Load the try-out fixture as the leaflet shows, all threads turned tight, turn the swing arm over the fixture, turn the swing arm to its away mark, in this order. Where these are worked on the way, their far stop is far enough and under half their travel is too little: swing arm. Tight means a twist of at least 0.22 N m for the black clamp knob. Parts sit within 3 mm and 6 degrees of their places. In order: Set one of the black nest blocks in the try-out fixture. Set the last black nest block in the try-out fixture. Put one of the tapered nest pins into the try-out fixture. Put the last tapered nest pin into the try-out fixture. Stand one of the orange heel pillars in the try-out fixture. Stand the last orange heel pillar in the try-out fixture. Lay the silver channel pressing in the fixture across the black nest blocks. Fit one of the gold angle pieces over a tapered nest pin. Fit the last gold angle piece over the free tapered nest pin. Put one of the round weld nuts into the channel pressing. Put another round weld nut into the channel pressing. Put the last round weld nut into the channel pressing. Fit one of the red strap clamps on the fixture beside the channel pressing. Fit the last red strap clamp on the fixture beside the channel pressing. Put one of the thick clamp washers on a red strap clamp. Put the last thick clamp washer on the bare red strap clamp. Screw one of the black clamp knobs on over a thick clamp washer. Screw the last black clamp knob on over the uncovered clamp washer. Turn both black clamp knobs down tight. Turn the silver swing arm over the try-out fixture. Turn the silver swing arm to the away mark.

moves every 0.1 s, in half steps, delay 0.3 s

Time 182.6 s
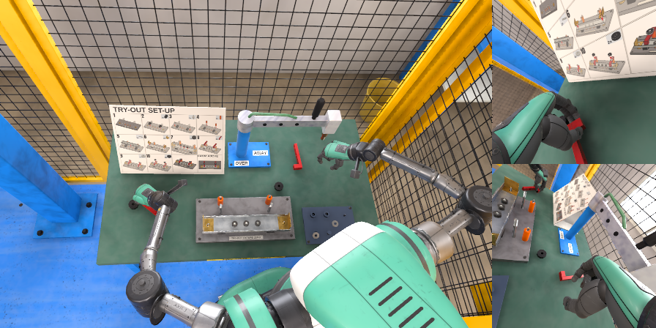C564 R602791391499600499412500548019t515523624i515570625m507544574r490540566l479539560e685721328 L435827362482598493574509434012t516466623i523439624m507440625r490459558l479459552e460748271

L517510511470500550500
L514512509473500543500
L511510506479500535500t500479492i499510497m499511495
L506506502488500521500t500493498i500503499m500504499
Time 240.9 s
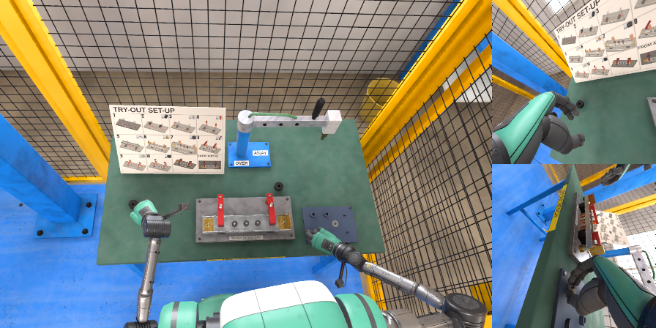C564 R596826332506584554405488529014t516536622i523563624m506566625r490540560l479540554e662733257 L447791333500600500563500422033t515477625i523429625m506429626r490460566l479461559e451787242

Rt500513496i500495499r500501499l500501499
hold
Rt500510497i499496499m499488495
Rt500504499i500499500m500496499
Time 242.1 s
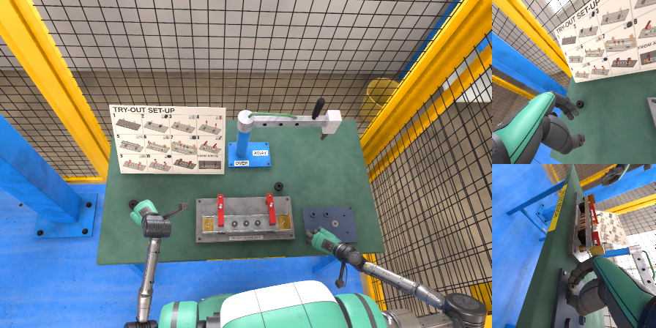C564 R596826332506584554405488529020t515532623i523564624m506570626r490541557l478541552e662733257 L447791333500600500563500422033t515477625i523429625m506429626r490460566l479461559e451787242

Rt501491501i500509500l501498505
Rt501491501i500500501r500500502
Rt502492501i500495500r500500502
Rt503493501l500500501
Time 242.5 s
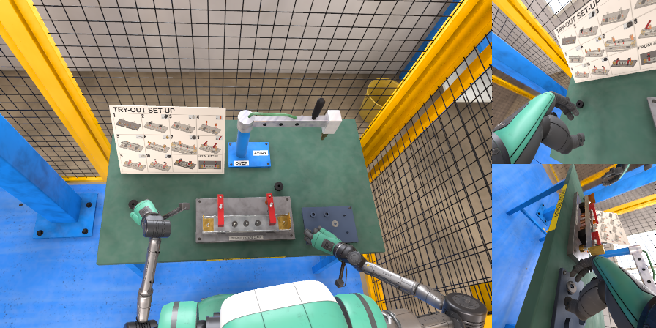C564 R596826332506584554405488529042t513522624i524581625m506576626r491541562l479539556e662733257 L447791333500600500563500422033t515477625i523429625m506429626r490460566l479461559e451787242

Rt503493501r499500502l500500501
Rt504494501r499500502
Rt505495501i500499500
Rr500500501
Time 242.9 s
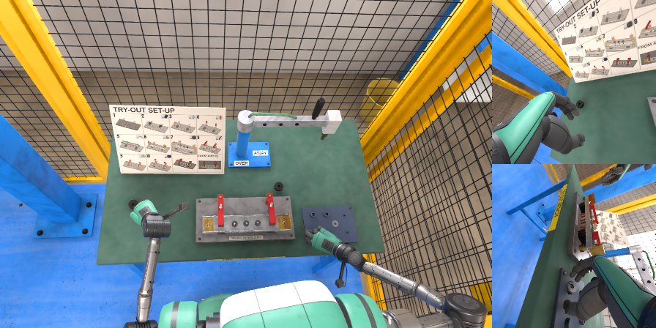C564 R596826332506584554405488529044t513517624i524576625m506576626r490541565l479539559e662732257 L447791333500600500563500422033t515477625i523429625m506429626r490460566l479461559e451787242

hold
Rt506496500e500506490
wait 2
Rt507497501
R500504500e500506490
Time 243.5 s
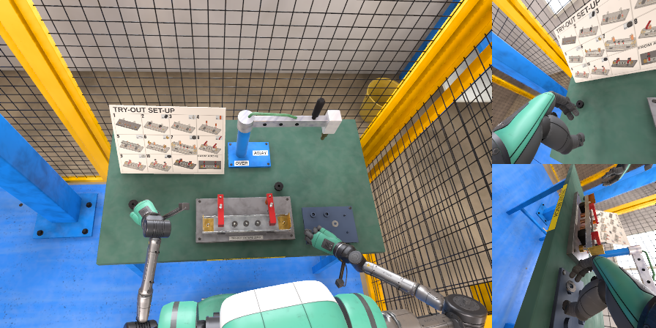C564 R596826332507584554405488529043t513517624i524575625m506576626r490540566l479539560e662733256 L447791333500600500563500422033t515477625i523429625m506429626r490460566l479461559e451787242

R503486503
R507468503
R511470509t501501500
R514488509t497503499
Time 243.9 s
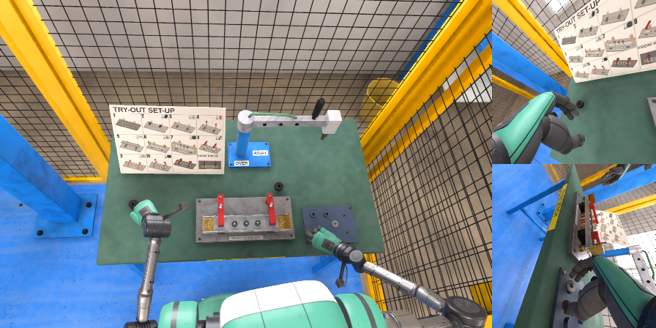C564 R597826332507584554405488530044t515516625i524575625m506576626r490540566l479539560e662734255 L447791333500600500563500422033t515477625i523429625m506429626r490460566l479461559e451787242

R515498510t496503499
R516502508
R515502507t498501500
R511500509502498501500
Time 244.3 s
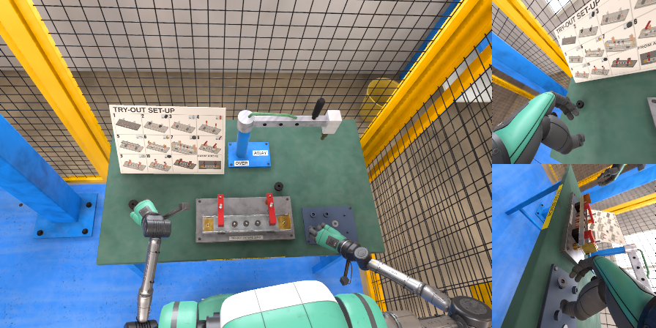C564 R599821334507584554405488530044t518517624i524575625m506576626r490540566l479539560e663729254 L447791333500600500563500422033t515477625i523429625m506429626r490460566l479461559e451787242

R505500509e500510487 Le499500504
R512502507e502516478
R523508506e500524469
R528516510498502499500e497536466
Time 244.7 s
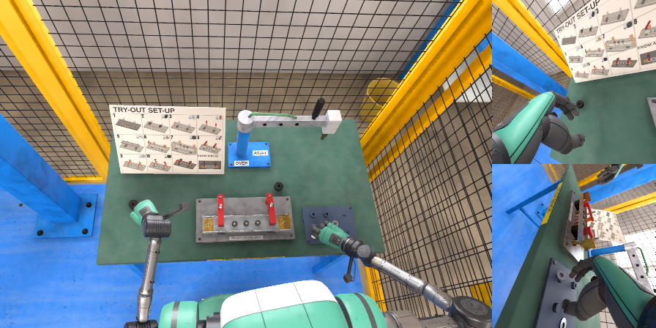C564 R602820336506584554405488529042t515518624i524575625m506576626r490540566l479539560e663729254 L447791333500600500563500422033t515477625i523429625m506429626r490460566l479461559e450787242

R518518507e495530478
R503512503e498512493
R495510496e500500500
R492508494
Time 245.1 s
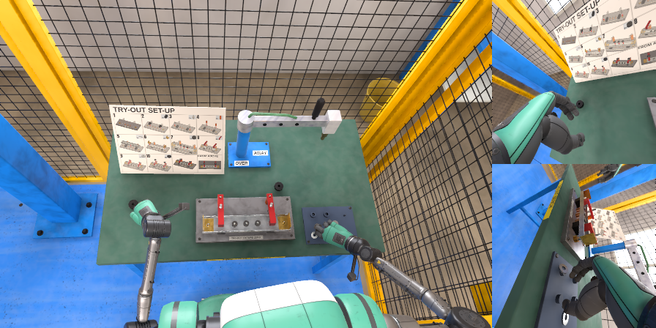C564 R606822337506584554405487529042t515518624i524575625m506576626r490540566l479539560e662735248 L447791333500600500563500422033t515477625i523429625m506429626r490460566l479461559e450787242

R494504492
R495506491
R494506492
R492506491
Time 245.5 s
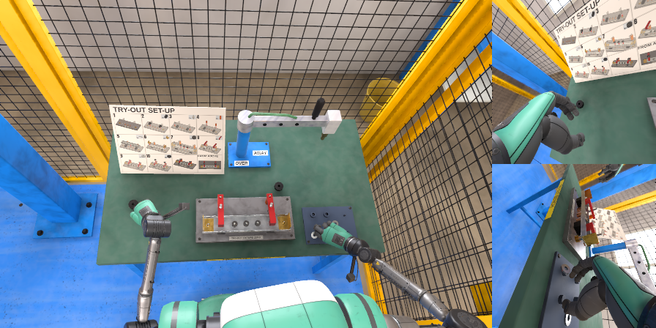C564 R605824336506584554405488529042t515518624i524575625m506576626r490540566l479539560e662737247 L447791333500600500563500422033t515477625i523429625m506429626r490460566l479461559e451787242

R492504491
R494502492
R495502493
R497502495
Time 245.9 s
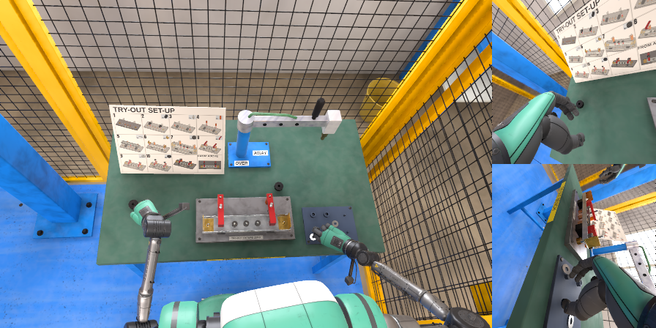C564 R604824334506584554405488529042t515518624i524575625m506576626r490540566l479539560e662735248 L447791333500600500563500422033t515477625i523429625m506429626r490460566l479461559e451787242

R500496497
R499486502
R489478501
R478476495e502442545
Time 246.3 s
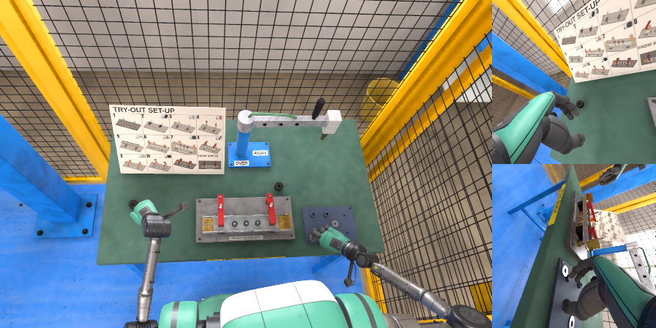C564 R603824333506584554405488529042t515518624i524575625m506576626r490540566l479539560e663733249 L447791333500600500563500422033t515477625i523429625m506429626r490460566l479461559e451787242

R479484494
R490494497
hold
hold
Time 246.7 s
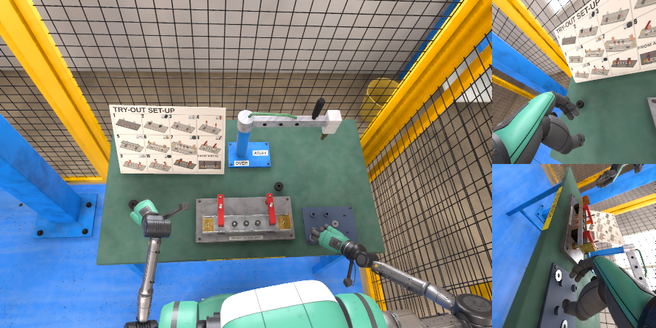C564 R601818332506584554405488530042t515518624i524575625m506576626r490540566l479539560e663724255 L447791333500600500563500422033t515477625i523429625m506429626r490460566l479461559e451787242

hold
hold
hold
hold
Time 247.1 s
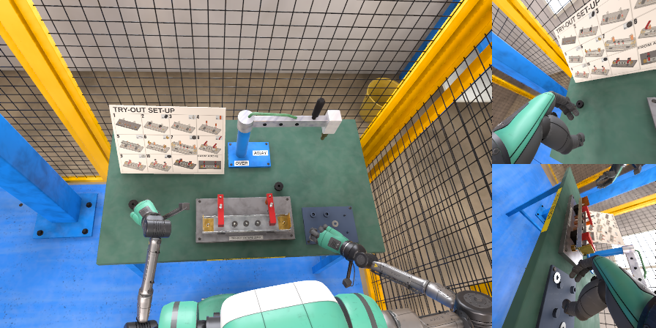C564 R600818331506584554405488530042t515518624i524575625m506576626r490540566l479539560e663722257 L447791333500600500563500422033t515477625i523429625m506429626r490460566l479461559e451787242

hold
R497502503
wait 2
R496498502
R496468502e493442528 Le500502503
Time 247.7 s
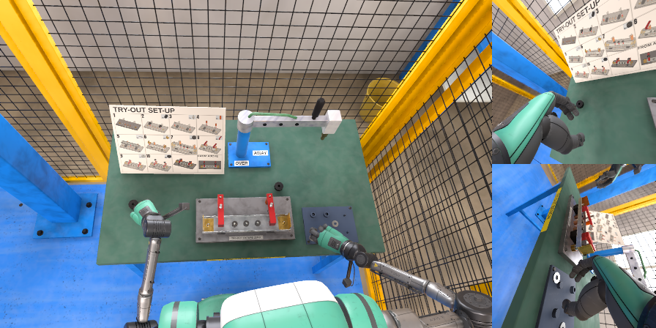C564 R600818331506584554405488530042t515518624i524575625m506576626r490540566l479539560e663722257 L447791333500600500563500422033t515477625i523429625m506429626r490460566l479461559e451787242

R497436503e486400533
R503422503e478384524
R503426500500500500500e476400504
R501444498
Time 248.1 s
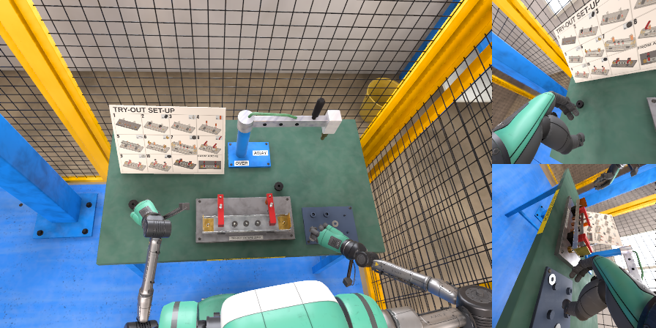C564 R599813332506584554405488529042t515518624i524575625m506576626r490540566l479539560e662717259 L447791333500600500563500422033t515477625i523429625m506429626r490460566l479461559e451787242

R501474498
hold
hold
hold
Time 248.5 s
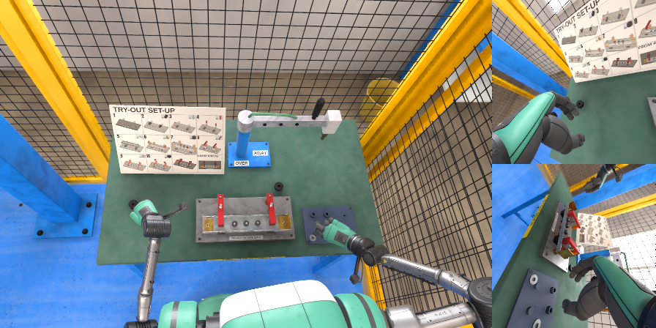C564 R600798331506584554405488530042t515518624i524575625m506576626r490540566l479539560e658698261 L447791333500600500563500422033t515477625i523429625m506429626r490460566l479461559e451787242

Rt500499500i500501500m500499499
Rt500494501i499508502m499493497
Rt500483502i496517502m498475479
Rt500477500i493524499m499472464
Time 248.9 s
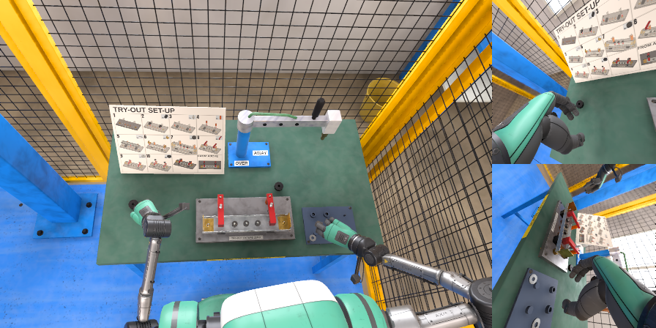C564 R600798331506584554405488530042t515518624i524575625m506575626r490540566l479539560e658697261 L447791333500600500563500422033t515477625i523429625m506429626r490460566l479461559e451787242

Rt500477497i493520497m501479458
Rt500485497i495513497m501492474
Ri498506498m501499487
Rm501499494
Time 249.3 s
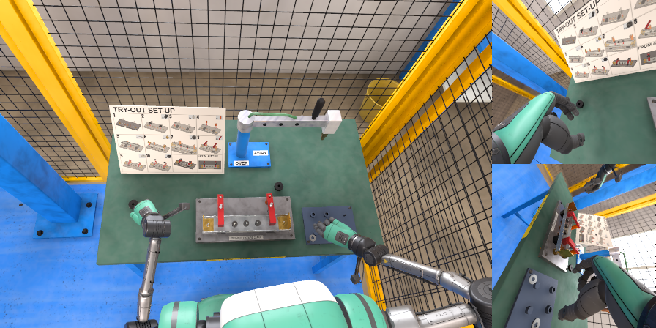C564 R600798331506584554405488530058t515499626i519596626m505548597r490540566l479539560e658697261 L447791333500600500563500422033t515477625i523429625m506429626r490460566l479461559e451787242

hold
hold
R502500504502502501500
R502496510502506501500
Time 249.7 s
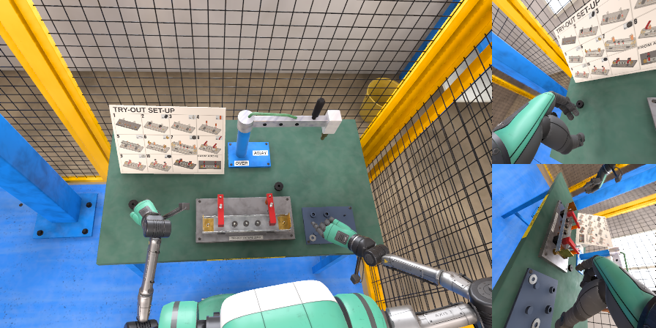C564 R600798331506584554405488530070t515488623i516602625m506544576r490540566l479539560e658697261 L447791333500600500563500422033t515477625i523429625m506429626r490460566l479461559e451787242

R506492515503510503500e501496496
R511486522506512505500e504502485
R516482528508516506500e505502484
R522482530508522506500e504502485
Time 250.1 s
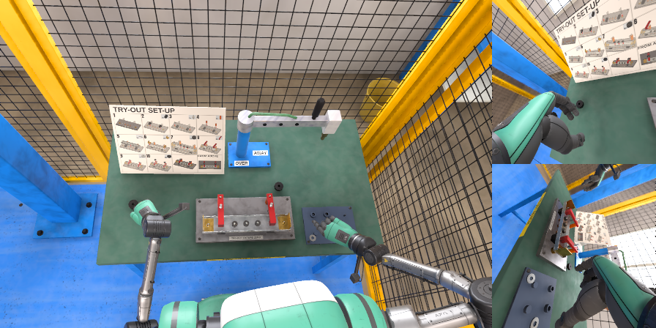C564 R601797333507584554406487532070t515488623i516601625m507543575r490540566l479539560e658696261 L447791333500600500563500422033t515477625i523429625m506429626r490460566l479461559e451787242

R525476536508524506500e504502483
R528476536508528509500e505506481
R532474537507530511500e506510477
R538474536505532509500e505510481
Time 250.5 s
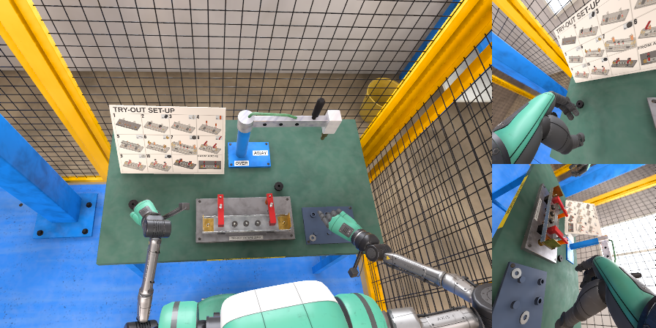C564 R606792340511581558414479546070t515488623i516601625m507543575r490540566l479539560e660698257 L447791333500600500563500422033t515477625i523429625m506429626r490460566l479461559e451787242

R540478533505534509500e506514479
R541482528502536510500e505516484
R539488524497536510500e507518482
R536490519494534511500e505518484
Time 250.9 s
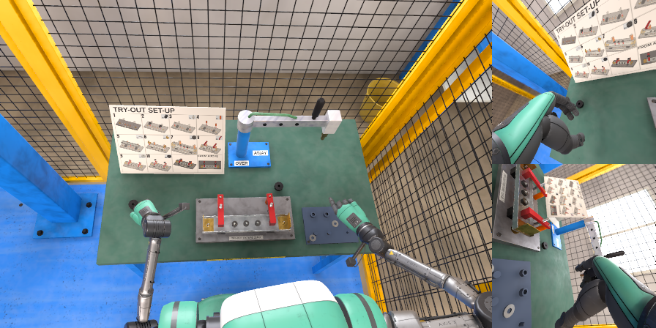C564 R612787347518580557427472562070t515488623i516601625m507543575r490540566l479539560e661701254 L447791333500600500563500422033t515477625i523429625m506429626r490460566l479461559e451787242

R528498513490532512500e506522487
R523502506487530513500e505520491
R517506501484526513500e503518497
R511508499481522513500e504518495
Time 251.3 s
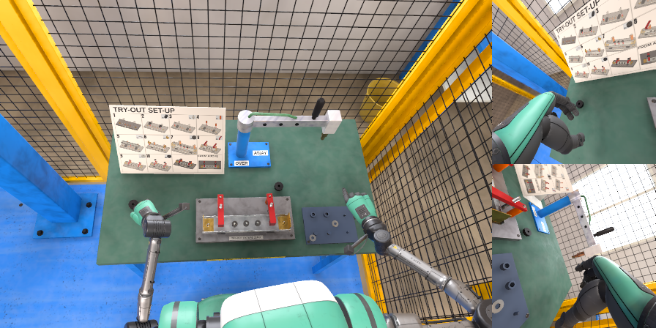C564 R621784352525585547450470581070t515488623i516601625m507543575r490540566l479539560e663707250 L447791333500600500563500422033t515477625i523429625m506429626r490460566l479461559e451787242

R502510494477518515500e504520495
R492508491477512515500e503520497
R483508489477508515500e503516500
R477508487479504516500e502514501
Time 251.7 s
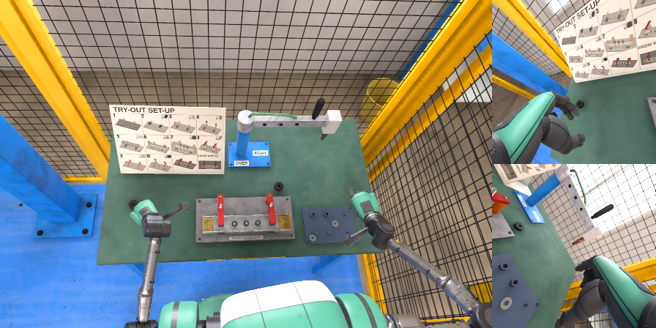C564 R624786351523592533466476591070t515488623i516601625m507543575r490540566l479539560e663711249 L447791333500600500563500422033t515477625i523429625m506429626r490460566l479461559e451787242

R473504486479502516500e501514506
R472502487480498515500
R472500487483496515500
R472500487486496514500
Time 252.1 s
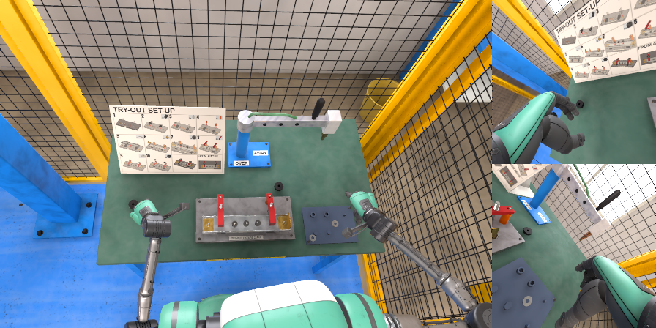C564 R619787348513598516472489595070t515488623i516601625m507543575r490540566l479539560e664715249 L447791333500600500563500422033t515477625i523429625m506429626r490460566l479461559e451787242

R476496491488496511500
R479498494491496508500
R484500495494496508500
R493500497496498505500
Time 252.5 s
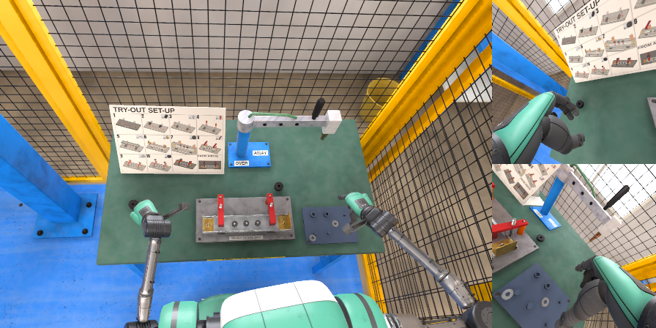C564 R613787345503600504470497595070t515488623i516601625m507543575r490540566l479539560e664717251 L447791333500600500563500422033t515477625i523429625m506429626r490460566l479461559e451787242

hold
hold
hold
hold
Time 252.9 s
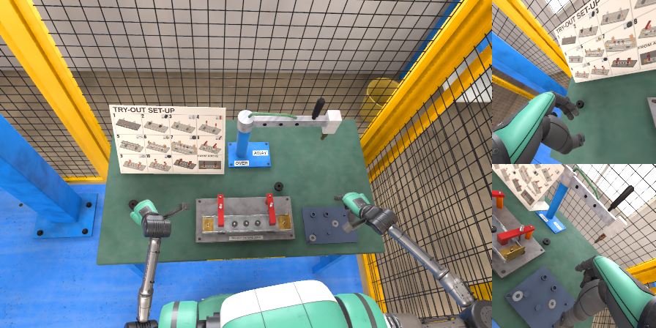C564 R610786343499600499468500595070t515488623i516601625m507543575r490540566l479539560e664718252 L447791333500600500563500422033t515477625i523429625m506429626r490460566l479461559e451787242

hold
R501500498
hold
R500502500
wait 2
R479544485501482498500t500505501i499495500
R457586470501464498500t500511501i499490500
R451604465500458500500t500513501i500491500
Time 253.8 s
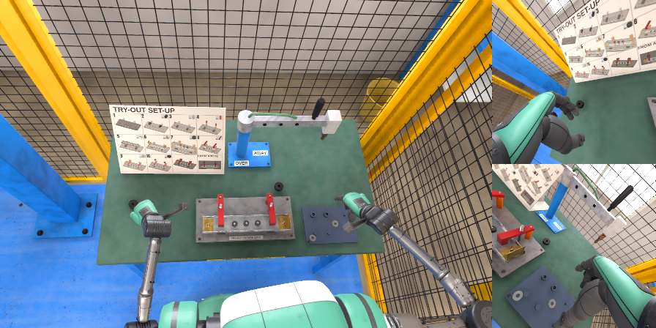C564 R610786343499600499468500595070t515488623i516601625m507543575r490540566l479539560e664717252 L447791333500600500563500422033t515477625i523429625m506429626r490460566l479461559e451787242

R454602468500458500500t500511499i500495498
R455602466500458500500t500511493i500494490
R460598467500460503500t500512485i500489483
R471586476500472503500t501511484i501489484e491536524
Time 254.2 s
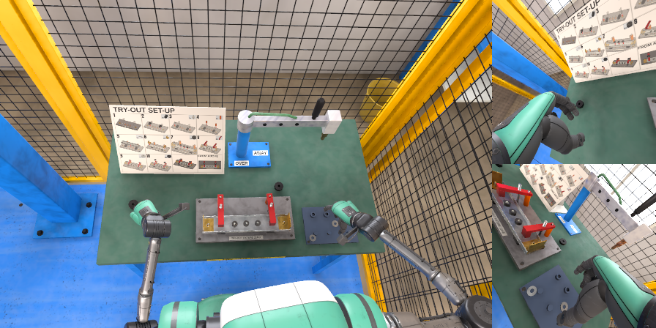C564 R602803338500600500445500584052t515500624i515590626m507543575r490540566l479539560e663725256 L447791333500600500563500422033t515477625i523429625m506429626r490460566l479461559e451787242

R481568485500484500500t501509489i502490491e490526525
R489538494500492500500i501497497e494514513
R497516497500496500500i501496499
Rt500501499i500499499
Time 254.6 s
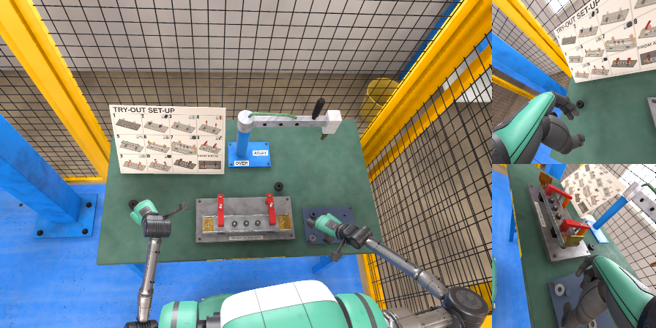C564 R595821332499600499427499568033t516513611i515579610m507543575r490540566l479539560e661732261 L447791333500600500563500422033t515477625i523429625m506429626r490460566l479461559e451787242

Rt500503499i500496499m500500498l500500499
Rt500501500i500499501m500500499l500501500
Rt500502500i500498500
Rt501506499i501494499m500500498r500500498l501501498
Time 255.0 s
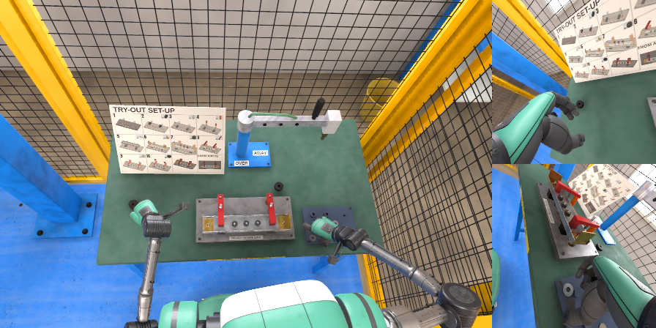C564 R593826331499600499424500565025t516519607i517573607m507543575r490540566l479539560e660734263 L447791333500600500563500422033t515477625i523429625m506429626r490460566l479461559e451787242

Rt500499500i500499500m500500501r500500501l501500500
R500506500t500499500i499502500
R501520498i499504501
R501534498
R500532500
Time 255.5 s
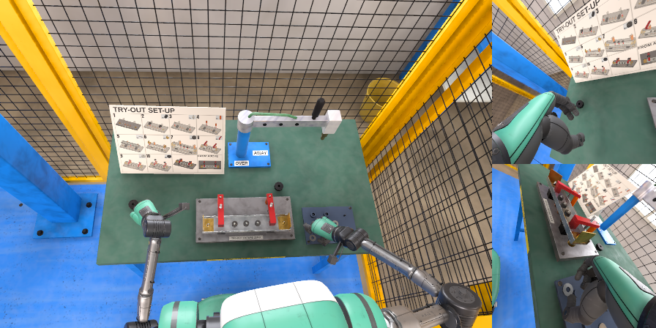C564 R593826331499600499424500565019t517522606i517569607m507543573r490540565l479540559e660734263 L447791333500600500563500422033t515477625i523429625m506429626r490460566l479461559e451787242

R500522500
R501512498
Ri500501500
hold
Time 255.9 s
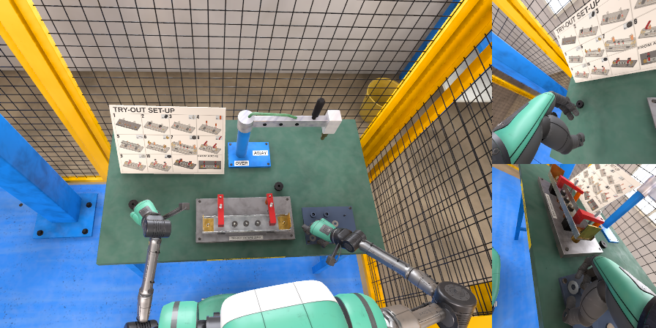C564 R594831331499600499424500565022t516521606i517572608m507543575r490540566l479539559e659737264 L447791333500600500563500422033t515477625i523429625m506429626r490460566l479461559e451787242

Rt500503500i500498501
Rt501508500i501492501
Rt501512500i501489501
Rt500504500i500500501
Rt500501499i500500499m500500498r500500498l500500499
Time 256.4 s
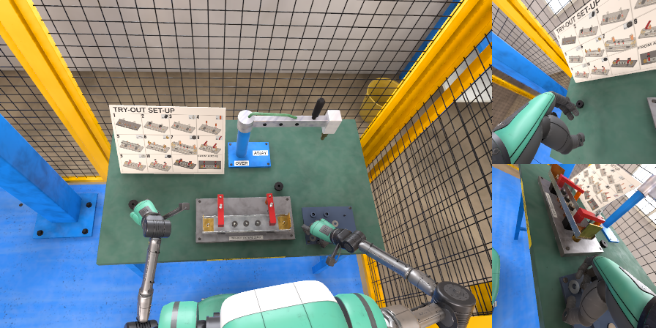C564 R594832331499600500424499565020t516522606i517571607m507543575r490540566l479539559e659737264 L447791333500600500563500422033t515477625i523429625m506429626r490460566l479461559e451787242

Rm500500497r500500497l500500497
Ri500498499m500500497
Rt500501500i500497500m500500497r500500497
Rt500502500m500500497r500500497l500500498
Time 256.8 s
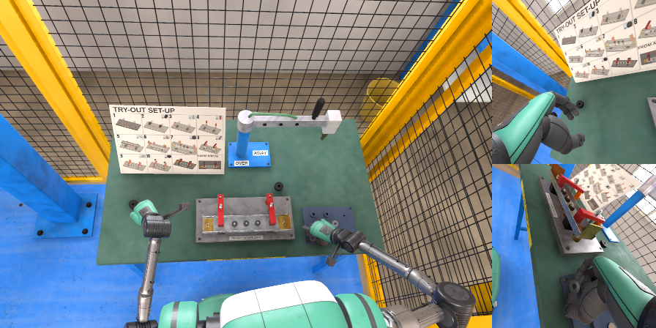C564 R594832331499600500424499565011t517529606i517566607m507543573r490540565l479539558e659737264 L447791333500600500563500422033t515477625i523429625m506429626r490460566l479461559e451787242

Rm500500497l500500498
Ri500497500m500500497r500500497l500501498
Rt501503500m500500497l501501498
R500498500r500501498l500501498
R499488502t501503499m500501498
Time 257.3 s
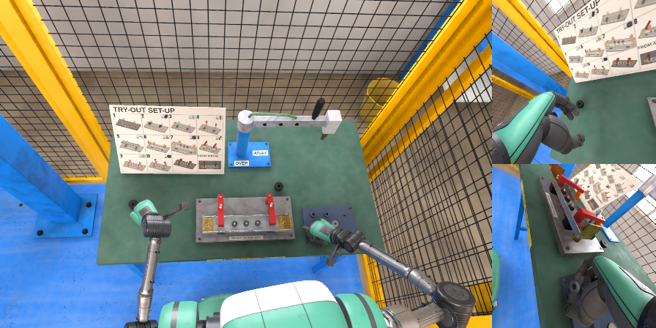C564 R594832331499600500424499565011t517529606i518565607m507543569r490540561l479540555e659737264 L447791333500600500563500422033t515477625i523429625m506429626r490460566l479461559e451787242

R494470508
R483450515500498500500t500504499i501496499r500501499
R461432532502496501500
R438420548502492504500
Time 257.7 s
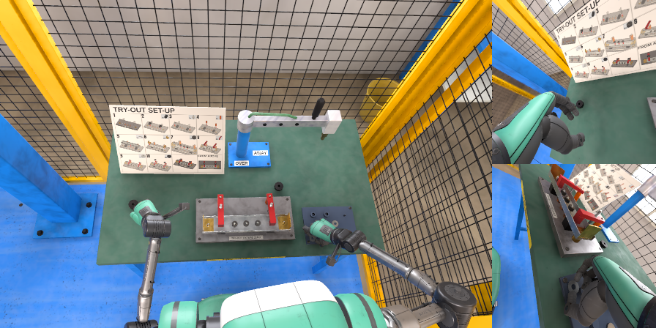C564 R593830331499600499424500565011t518529606i517565608m507544566r490541559l478541553e660736264 L447791333500600500563500422033t515477625i523429625m506429626r490460566l479461559e451787242

R423424556502488504500
R412432557500484503500
R405444554497482500500
R398456549498480499500
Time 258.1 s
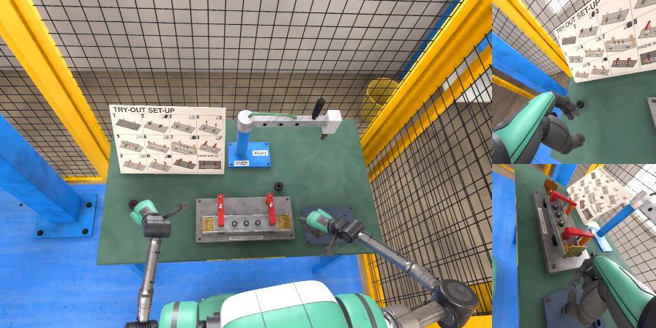C564 R586816337498600500422498562011t518529607i518565608m507544565r490542558l478541553e659736267 L447791333500600500563500422033t515477625i523429625m506429626r490460566l479461559e451787242

R398470546500482497500e437524583
R408484541500484497500e435516576
R438504529501488498500
R467522515501494498500
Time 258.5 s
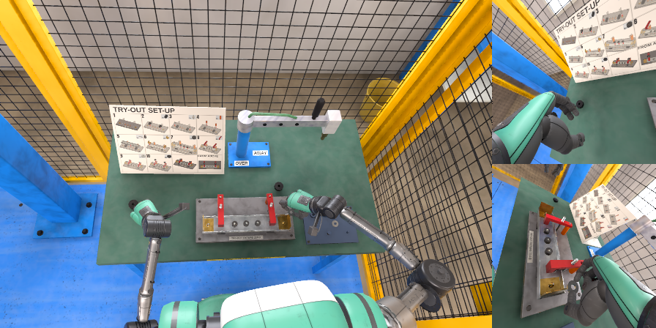C564 R565803349497600499414498551011t518529607i518565608m507544565r490542558l478541553e649743282 L447791333500600500563500422033t515477625i523429625m506429626r490460566l479461559e451787242

R489520507
R497510503
hold
hold
